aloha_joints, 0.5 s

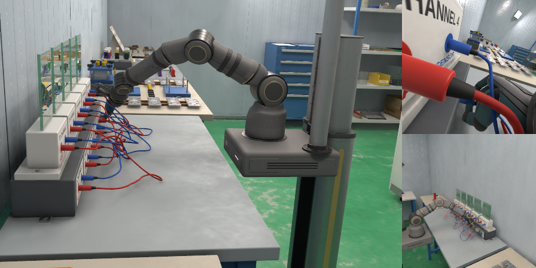R joints -2 55 -31 76 -28 30 122, 600 -283 31, 46 -12 -88, -21 -98 2, 0, tips 9 30 89, 16 47 91, 5 38 53. Torso joints 537. Base. Camera 505 1411 439, -16 -95 -26, -99 15 5
[-0.032, 0.968, -0.548, 1.328, -0.483, 0.516, 2.123, 0.00, 0.009, 0.030, 0.089, 0.016, 0.047, 0.091, 0.005, 0.038, 0.053, 0.537, 0.000, 0.000, 0.000]

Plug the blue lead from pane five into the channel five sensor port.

[-0.051, 0.969, -0.565, 1.341, -0.494, 0.507, 2.142, 0.00, 0.015, 0.040, 0.084, 0.018, 0.038, 0.084, 0.005, 0.037, 0.055, 0.537, 0.000, 0.000, 0.000]
